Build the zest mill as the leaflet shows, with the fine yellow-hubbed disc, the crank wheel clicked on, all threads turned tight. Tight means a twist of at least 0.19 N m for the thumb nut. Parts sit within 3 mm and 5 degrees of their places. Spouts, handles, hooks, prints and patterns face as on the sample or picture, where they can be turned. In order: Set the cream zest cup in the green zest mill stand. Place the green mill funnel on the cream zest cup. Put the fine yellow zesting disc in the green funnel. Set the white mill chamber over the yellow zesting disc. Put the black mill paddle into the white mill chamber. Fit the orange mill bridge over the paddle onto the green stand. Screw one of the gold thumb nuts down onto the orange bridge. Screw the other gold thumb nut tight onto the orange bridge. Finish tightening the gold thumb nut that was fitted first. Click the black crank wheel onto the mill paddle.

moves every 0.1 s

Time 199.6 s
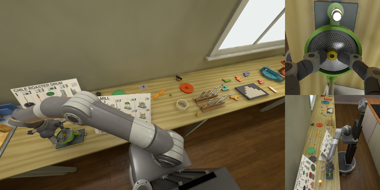C552 R355679305504600498475503597023t500476674i530616664m500522676r470621660e445575297 E484552

R500470500t500490503m500512504
R501457500t500496501i500505496m500505501
R501452500i500503497m500501500
R500460500501500501500i500505496m500498500
R500473500502500503500i500505496
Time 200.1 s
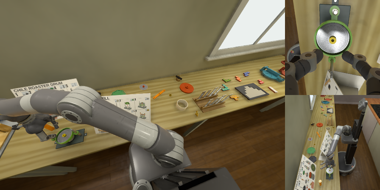C552 R355657305501600499475501597035t500470676i530619662m500528678r470624658e449567295 E484552

R501487500i500505496m500499500
R501496500i500504496
hold
Ri500503498
Ri500504496
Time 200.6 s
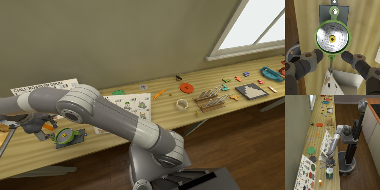C552 R355655305500600500475500597035t500470676i530623659m500528678r470624658e451564295 E484552

Rt500491503i500499500m500509502r500496503
Rt500471506i500487510m500523504r500489508
Rt500450503i500478515m500543504r500479514
Rt500451499i500477515m500544500r500475514
Rt500465495i500478512m500534496r500483508
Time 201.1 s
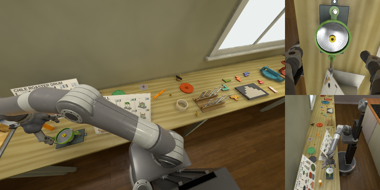C552 R355655305500600500475500597129t500422681i530601673m500574683r470596677e451564295 E484552

Rt500480494m500521495
Rm500513496r500497500
Rt500494498m500507498
R502498501t500501499i500495500m500498499r500495500
R512493504t500511500i500488500m500489500r500488500
